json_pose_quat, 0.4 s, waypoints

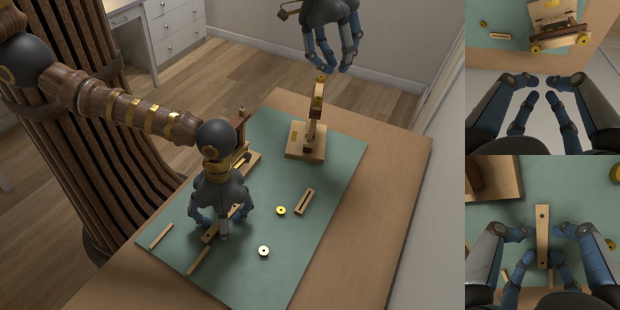R 503 -189 27, 0 -1 -100, 52 -86 1, 54, tips 0 -37 179, 37 0 179, 0 37 179, -37 0 179. L 673 159 329, 39 -6 -92, -59 75 -29, 26, tips 0 23 178, 23 0 179, 0 -23 179, -23 0 179. Base. Camera 714 -577 720, -29 64 -72, 92 40 -2
{"right": {"position": [0.503, -0.189, 0.027], "rotation": [0.004, 0.963, 0.268, -0.002], "gripper": 0.054, "thumb": [0.000, -0.037, 0.179], "index": [0.037, 0.000, 0.179], "middle": [0.000, 0.037, 0.179], "ring": [-0.037, 0.000, 0.179]}, "left": {"position": [0.673, 0.159, 0.329], "rotation": [0.175, -0.338, 0.920, -0.095], "gripper": 0.026, "thumb": [0.000, 0.023, 0.178], "index": [0.023, 0.000, 0.179], "middle": [0.000, -0.023, 0.179], "ring": [-0.023, 0.000, 0.179]}, "base": [0.000, 0.000, 0.000]}

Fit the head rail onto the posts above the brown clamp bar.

{"right": {"position": [0.504, -0.188, 0.026], "rotation": [0.004, 0.963, 0.269, -0.001], "gripper": 0.044, "thumb": [0.000, -0.032, 0.179], "index": [0.031, 0.000, 0.179], "middle": [0.000, 0.032, 0.179], "ring": [-0.032, 0.000, 0.179]}, "left": {"gripper": 0.027}}
